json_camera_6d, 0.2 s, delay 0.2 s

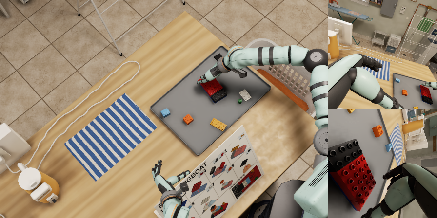R 185 -138 1836, -17 1 99, -84 53 -15, 59, tips 13 -10 103, 13 85 105, 5 37 63. L 30 188 1377, 46 -48 74, 89 25 -39, 81, tips 13 10 103, 18 -89 104, 3 -90 105. Base. Camera 1701, -8 -39 -92
{"right": {"position": [0.185, -0.138, 1.836], "rotation": [0.519, 0.851, 0.083, -0.838, 0.526, -0.147], "gripper": 0.059, "thumb": [0.013, -0.010, 0.103], "index": [0.013, 0.085, 0.105], "middle": [0.005, 0.037, 0.063]}, "left": {"position": [0.030, 0.188, 1.377], "rotation": [0.000, -0.839, -0.544, 0.886, 0.253, -0.389], "gripper": 0.081, "thumb": [0.013, 0.010, 0.103], "index": [0.018, -0.089, 0.104], "middle": [0.003, -0.090, 0.105]}, "base": [0.000, 0.000, 0.000]}

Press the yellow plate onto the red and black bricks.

{"right": {"position": [0.188, -0.124, 1.809], "rotation": [0.548, 0.832, 0.089, -0.813, 0.555, -0.177], "gripper": 0.046, "thumb": [0.013, 0.001, 0.100], "index": [0.012, 0.077, 0.100], "middle": [0.005, 0.037, 0.063]}, "left": {"position": [0.030, 0.188, 1.377], "rotation": [0.000, -0.839, -0.545, 0.886, 0.253, -0.389], "gripper": 0.081, "thumb": [0.013, 0.010, 0.103], "index": [0.018, -0.089, 0.104], "middle": [0.003, -0.089, 0.105]}, "base": [0.000, 0.000, 0.000]}
